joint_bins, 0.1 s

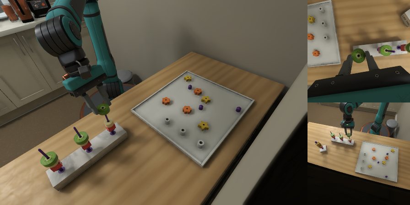R joints 29 -10 107 14 67 137, 571 -225 179, 34 6 -94, 19 -98 0, 39. Camera 974 -306 540, -58 42 -70, 63 77 -6

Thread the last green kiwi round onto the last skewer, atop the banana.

128 128 132 129 123 127 85
